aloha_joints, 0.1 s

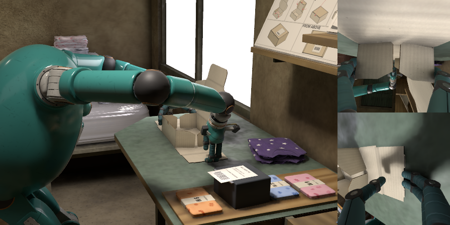R joints 102 83 -89 91 -53 57 -69, 543 -264 27, 3 49 -87, -6 -87 -49, 35, tips 0 -26 145, 12 25 147, -12 25 147. L joints 87 62 -70 82 -31 52 4, 558 65 50, -6 -89 -45, 100 -7 0, 126, tips 0 87 137, 12 -80 142, -12 -83 140. Torso joints 390. Base. Camera -38 -1553 571, 31 91 -27, 95 -32 0
[1.511, 1.081, -1.216, 1.431, -0.543, 0.910, 0.065, 1.00, 0.000, 0.087, 0.137, 0.012, -0.080, 0.142, -0.012, -0.083, 0.140, 1.777, 1.443, -1.555, 1.590, -0.922, 1.002, -1.211, 0.27, 0.000, -0.026, 0.145, 0.012, 0.025, 0.147, -0.012, 0.025, 0.147, 0.390, 0.000, 0.000, 0.000]

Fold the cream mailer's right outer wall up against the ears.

[1.509, 1.079, -1.216, 1.429, -0.544, 0.910, 0.061, 1.00, 0.000, 0.080, 0.141, 0.012, -0.068, 0.147, -0.012, -0.081, 0.142, 1.754, 1.433, -1.534, 1.584, -0.883, 0.987, -1.234, 0.27, 0.000, -0.026, 0.145, 0.012, 0.025, 0.147, -0.012, 0.026, 0.147, 0.389, 0.000, 0.000, 0.000]
